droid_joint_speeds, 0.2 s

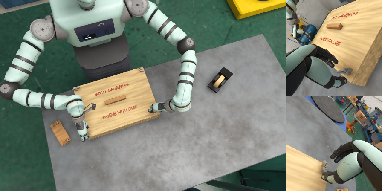R joints 69 60 -69 113 70 -94 117, 522 -196 972, 4 3 -100, 96 -27 3, 36, tips 13 15 105, 18 63 105, 3 64 105. L joints 67 50 -55 71 143 -96 -52, 526 184 974, 4 -4 -100, 31 95 -2, 35, tips 13 -16 105, 17 -63 105, 3 -63 106. Torso joints 290. Base. Camera 766 16 2091, -29 11 -95, 31 95 1

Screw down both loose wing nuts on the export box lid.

[-0.12, 0.17, 0.09, 0.07, -0.22, 0.60, -0.78, 0.55, 0.000, 0.000, 0.000, 0.000, 0.000, 0.000, 0.000, 0.000, 0.000, -0.17, 0.21, 0.08, 0.40, -0.39, 0.67, 0.41, 0.56, 0.000, 0.000, 0.000, 0.000, 0.000, 0.000, 0.000, 0.000, 0.000, 0.000, 0.000, 0.000, 0.00]
